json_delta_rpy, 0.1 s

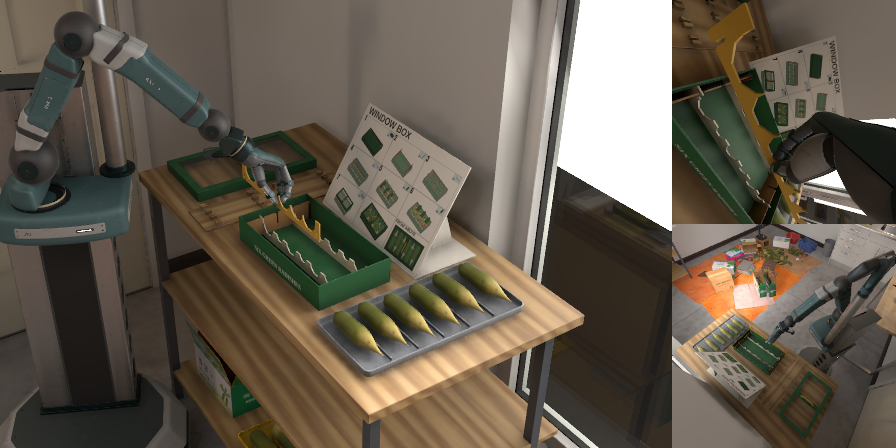R 146 562 1035, 47 21 -86, -47 88 -4, 0, tips 16 40 124, 21 54 124, 4 53 124. Base. Camera 2093 445 2199, -84 11 -54, 13 99 0

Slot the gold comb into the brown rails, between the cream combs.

{"arm": {"position": {"x": -0.7, "y": 0.1, "z": 0.0}}, "base": {"forward": -7.1, "left": 0.0, "turn_left": -0.4}}
